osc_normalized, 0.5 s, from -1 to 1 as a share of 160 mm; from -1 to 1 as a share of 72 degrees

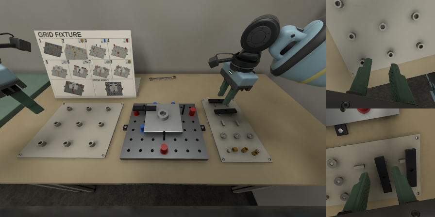R 528 -236 99, -1 1 -100, 100 6 0, 36. L 425 365 160, 0 -1 -100, -51 -86 0, 29. Base. Head 0 48. Camera 215 0 383, 67 0 -74, 0 -100 0

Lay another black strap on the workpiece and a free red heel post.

[0.012, -0.315, -0.166, 0.003, -0.002, 0.009, 0.35, 0.000, 0.000, 0.000, 0.000, 0.000, 0.000, 0.48, 0.000, 0.000, 0.000, 0.000, 0.000]
